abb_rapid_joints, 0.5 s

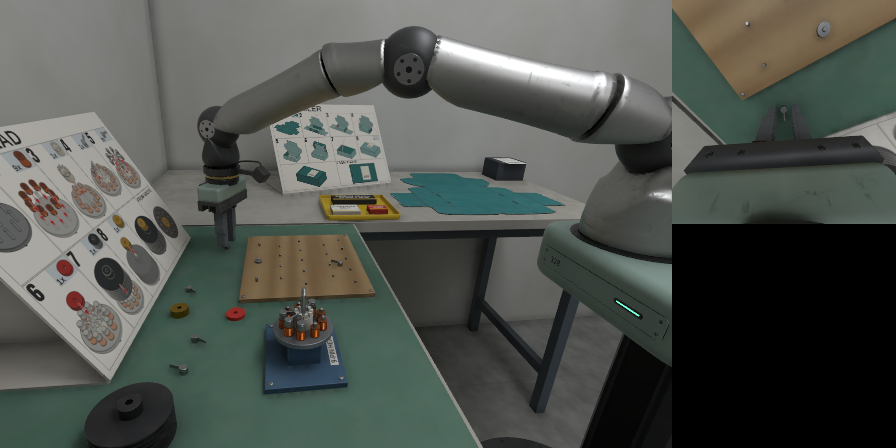R joints 16 71 -14 45 14 65 -5, 703 -260 825, 0 0 -100, 37 93 0, 20. Torso joints 529. Base. Camera 588 476 1133, -14 -93 -35, -99 14 4
MoveAbsJ [16.4,71.3,-13.5,44.8,14.1,65.1,-5.4], vmax, fine, tool0;
g_MoveTo 20.1;
Set_torso [529.5];
Set_base [0.0,0.0,0.0];

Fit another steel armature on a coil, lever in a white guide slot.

MoveAbsJ [16.5,72.3,-13.5,44.1,14.2,64.8,-4.9], vmax, fine, tool0;
g_MoveTo 7.1;
